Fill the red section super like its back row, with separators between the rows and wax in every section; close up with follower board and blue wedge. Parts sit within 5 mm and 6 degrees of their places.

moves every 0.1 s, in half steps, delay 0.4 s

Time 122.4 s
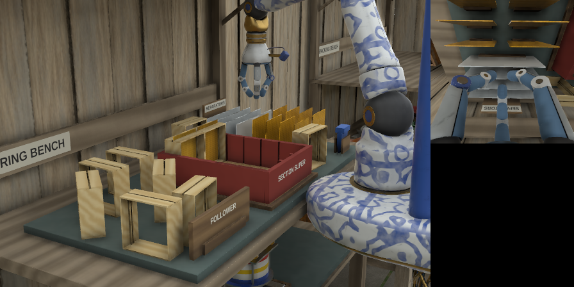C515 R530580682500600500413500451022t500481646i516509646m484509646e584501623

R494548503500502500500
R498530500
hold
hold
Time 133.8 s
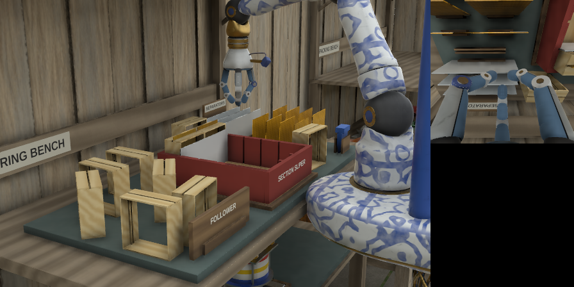C515 R517582673499600499412499452022t500481646i517509646m484510646e581502623

R504532511
R502512502500500500500
hold
R500500500
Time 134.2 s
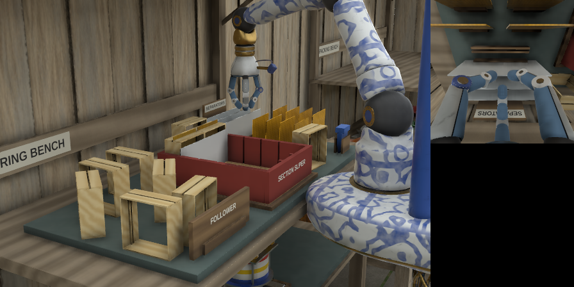C515 R522589686500600499413500452022t500481646i517509646m484510646e580508632

R498500500
R496502501
R493506503500502502500
R494514503
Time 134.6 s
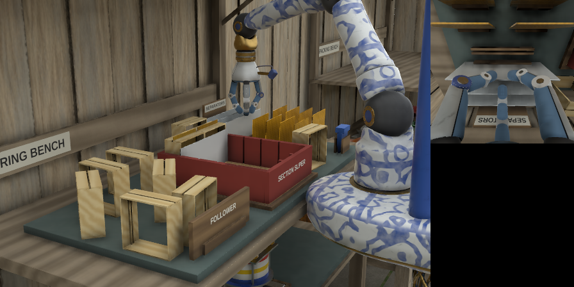C515 R523594687500600499413500451022t500481646i517509646m484510646e580509634

R498520500t500502500i498499500m501499500
R500518500t500504500i496498500m503498500
R500512500t500504500
Rt500504500i496498500m503498500
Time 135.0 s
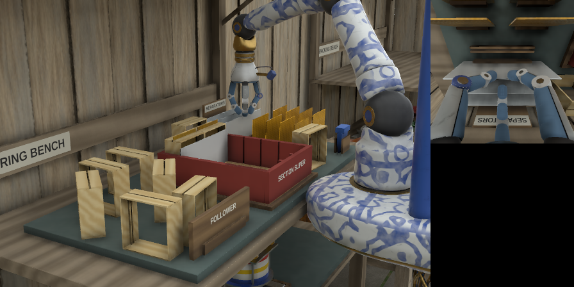C515 R522595688499600500412499452022t500481646i517509646m484510646e580510634

Rt500504500i496498500m504498500
Rt500504500i496498500m504498500
Rt500504500i496498500m504498500
R500500500t500504500i496498500m504498500
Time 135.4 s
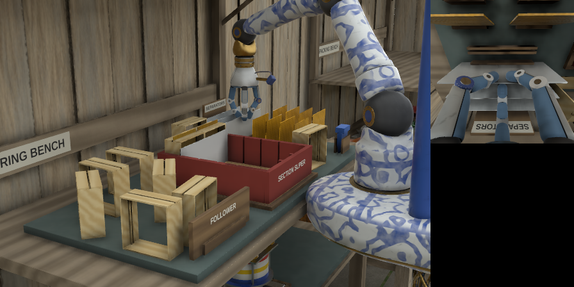C515 R522598688499600500412499452016t500485646i514508646m486508646e579511635

Ri495497500m499500500
Rt500499500i495497500m499500500
Rt500504498i495497497m506496497
Rt500513493i485492489m518489490
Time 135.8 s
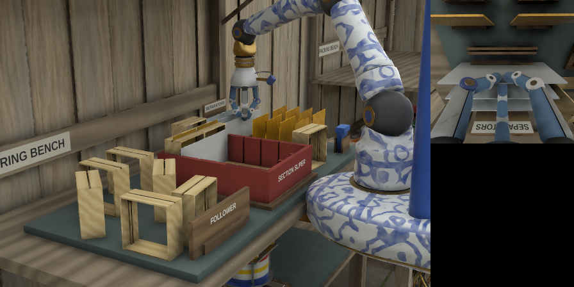C515 R522598688499600500412499452006t500490647i510505647m490506647e579510635

Rt500521488i476487480m526485481
Rt500522486i473485477m528484478
Rm528484477
R500496500
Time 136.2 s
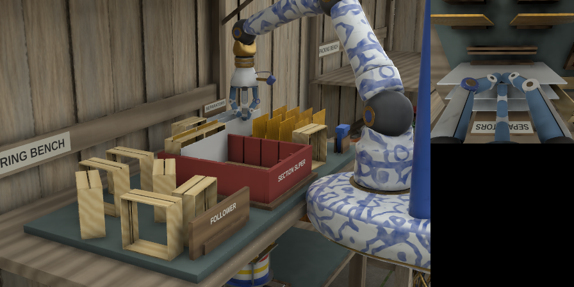C515 R522598688499600500412499452004t500491647i507503647m489506647e579511635

R500478500
R504456497
R515440483502500502500
R530434466503500506500
R542428452506502509500m527483478
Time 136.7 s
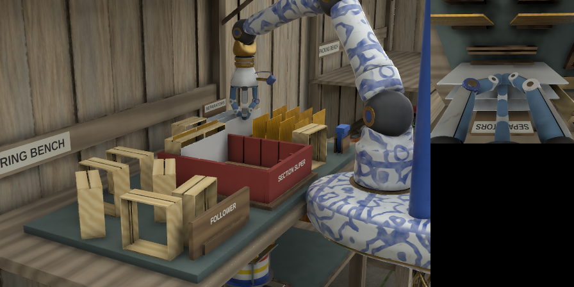C515 R522598688499600500412499452000t500494646i505503646m492505646e579510635

R549424444506502511500
R548422438506502511500
R541428433504502509500
R514450422
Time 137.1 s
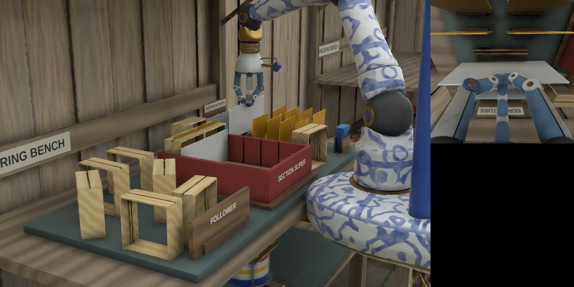C515 R526585683496600502412498453000t500494646i506502646m492505646e583505629

R486472411
R464488405m527484478
R455496401498500498500
R455498403495500497500
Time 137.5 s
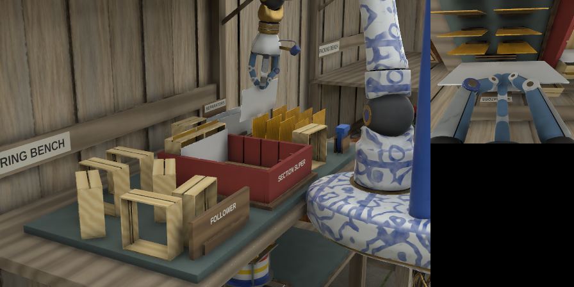C515 R534571672489599507412494454000t500494646i506502646m492505646e593493608

R453498403
R453498403498500498500
R453498401498500498500
R453498401497500496500
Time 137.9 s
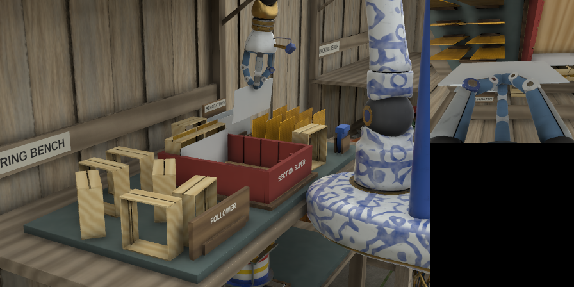C515 R527568650490599506411494454000t500494646i506502646m492505646e594491594

R452500405
R452504405496500499500
R455510411496500499500
R464524440493498495500
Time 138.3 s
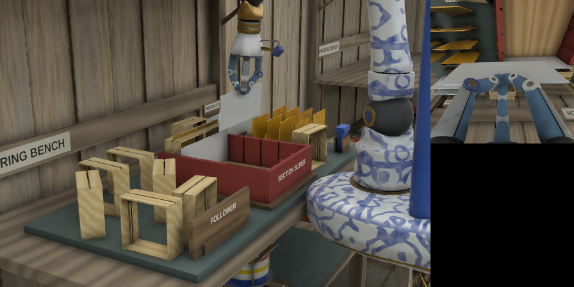C515 R519568632491599505411495454000t500494646i506502646m492505646e593490588

R473534466491498494500e471508550
R485528486491500496500e479508541
R495514497
R500504498
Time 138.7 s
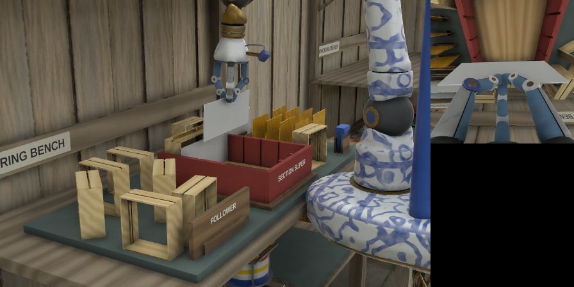C515 R508569610494600504411496454000t500494646i506502646m492505646e591490589

hold
hold
hold
R500500500
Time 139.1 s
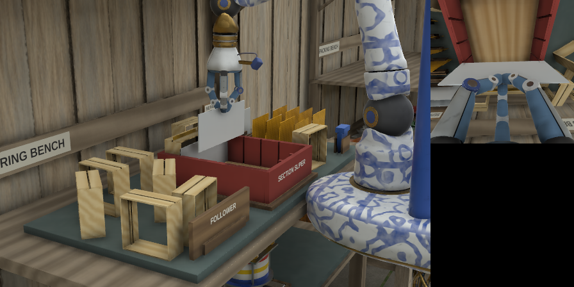C515 R506574607497600499411497454000t500494646i506502646m492505646e586492597

R500504500
R500508498502500498500
R499510496
R498510498502502500500
R498508502
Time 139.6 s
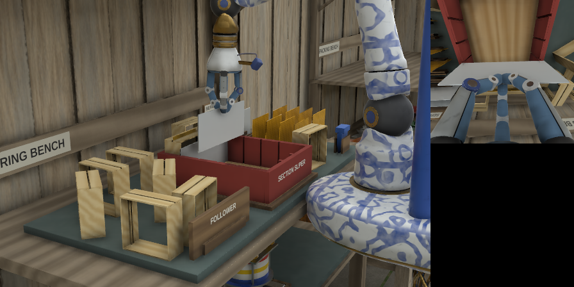C515 R506574607497600499411497454000t500494646i506502646m492505646e586492597

hold
R498502502
R501502504
R503504506
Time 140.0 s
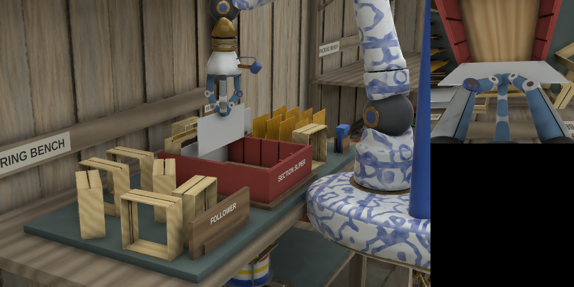C515 R506576607498600500411498455000t500494646i506502646m492505646e585492598

R505504505
R506504501
R504504499
R500502500
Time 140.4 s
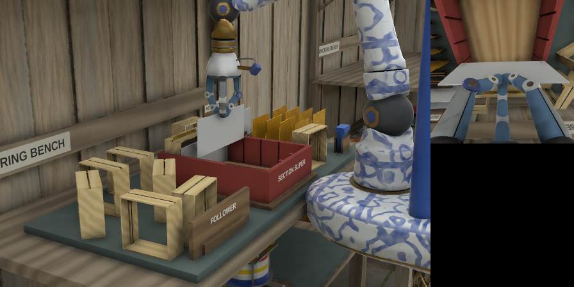C515 R506577607498600500411498455000t500494646i506502646m492505646e585492598

R496502503
R496502503
R498504500
R499506496
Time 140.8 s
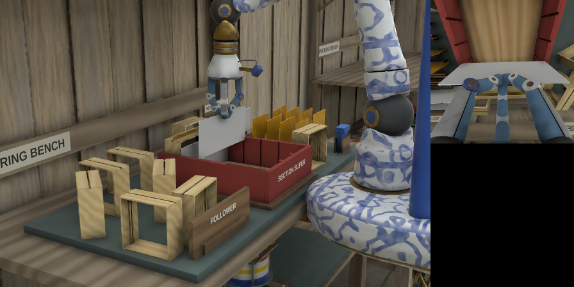C515 R506578608498600500411498455000t500494646i506502646m492505646e585492598

hold
hold
hold
R500512498502500498500
